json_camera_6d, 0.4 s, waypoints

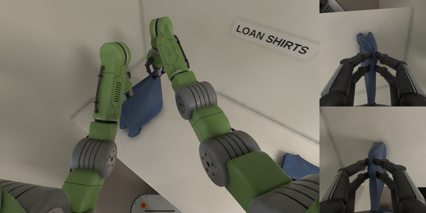R -25 -169 791, -12 45 88, 70 67 -24, 2, tips 19 -11 145, 18 7 143, -18 10 145, -18 -10 145. L -170 -46 707, -12 45 88, -70 -67 24, 0, tips 19 10 145, 18 -6 144, -18 -8 144, -18 9 144. Base. Head 0 56. Camera 869, 0 -56 -83
{"right": {"position": [-0.025, -0.169, 0.791], "rotation": [0.699, -0.592, 0.400, 0.704, 0.668, -0.241], "gripper": 0.002, "thumb": [0.019, -0.011, 0.145], "index": [0.018, 0.007, 0.143], "middle": [-0.018, 0.010, 0.145], "ring": [-0.018, -0.010, 0.145]}, "left": {"position": [-0.170, -0.046, 0.707], "rotation": [-0.699, 0.593, -0.400, -0.705, -0.666, 0.244], "gripper": 0.000, "thumb": [0.019, 0.010, 0.145], "index": [0.018, -0.006, 0.144], "middle": [-0.018, -0.008, 0.144], "ring": [-0.018, 0.009, 0.144]}, "base": [0.000, 0.000, 0.000], "head": [0.001, 0.970]}

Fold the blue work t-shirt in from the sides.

{"right": {"position": [-0.011, -0.155, 0.790], "rotation": [0.690, -0.600, 0.406, 0.716, 0.651, -0.254], "gripper": 0.000, "thumb": [0.019, 0.011, 0.134], "index": [0.018, -0.021, 0.127], "middle": [-0.018, -0.021, 0.126], "ring": [-0.018, 0.022, 0.125]}, "left": {"position": [-0.154, -0.030, 0.705], "rotation": [-0.688, 0.599, -0.408, -0.717, -0.647, 0.259], "gripper": 0.000, "thumb": [0.019, -0.012, 0.133], "index": [0.018, 0.022, 0.126], "middle": [-0.018, 0.022, 0.125], "ring": [-0.018, -0.021, 0.126]}, "base": [0.000, 0.000, 0.000], "head": [-0.001, 0.970]}
